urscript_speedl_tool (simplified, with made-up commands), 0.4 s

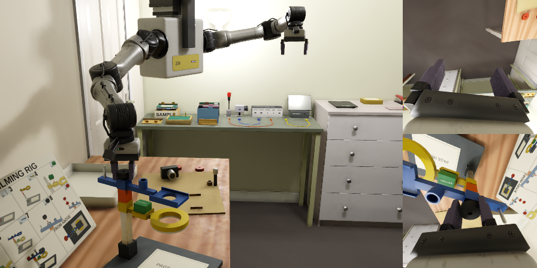R -227 399 962, -2 100 1, -100 -2 -6, 35. L 441 99 1741, -1 100 -8, -93 2 37, 94. Base. Camera 691, 0 28 96, 100 0 0

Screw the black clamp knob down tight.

right: speedl(in_tool([0.000, 0.000, 0.000, 0.00, 0.00, 0.00]), a=5)
right: rq_move(71)
left: speedl(in_tool([0.000, 0.000, 0.000, 0.00, 0.00, 0.00]), a=5)
left: rq_move(0)
set_base([0.000, 0.000, 0.000])
